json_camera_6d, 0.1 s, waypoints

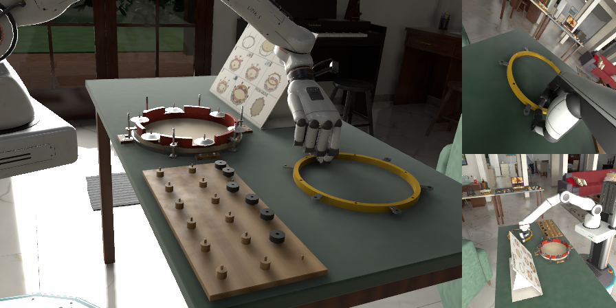R 206 17 1114, -5 92 38, 33 37 -87, 0, tips 24 52 154, 26 78 157, 9 61 93, -14 58 83, -30 58 75. Base. Camera 426, 6 -92 -38
{"arm": {"position": [0.206, 0.017, 1.114], "rotation": [0.941, -0.079, 0.328, 0.333, 0.374, -0.866], "gripper": 0.000, "thumb": [0.024, 0.052, 0.154], "index": [0.026, 0.078, 0.157], "middle": [0.009, 0.061, 0.093], "ring": [-0.014, 0.058, 0.083], "little": [-0.030, 0.058, 0.075]}, "base": [0.000, 0.000, 0.000]}

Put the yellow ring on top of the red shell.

{"arm": {"position": [0.206, 0.005, 1.110], "rotation": [0.943, -0.071, 0.325, 0.331, 0.286, -0.899], "gripper": 0.000, "thumb": [0.027, 0.068, 0.146], "index": [0.030, 0.062, 0.147], "middle": [0.009, 0.064, 0.089], "ring": [-0.014, 0.060, 0.080], "little": [-0.030, 0.059, 0.073]}, "base": [0.000, 0.000, -0.001]}
